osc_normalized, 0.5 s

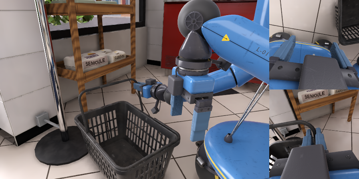R 390 -520 360, 42 -90 -12, -90 -43 1, 12. L 386 -56 451, 0 0 -100, 0 -100 0, 94. Camera 582 275 691, -20 -90 -40, -98 22 -1

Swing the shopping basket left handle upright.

[-0.061, 0.125, 0.031, -0.215, -0.099, -0.002, 0.81, 0.000, 0.000, 0.000, 0.000, 0.000, 0.000, -1.00]
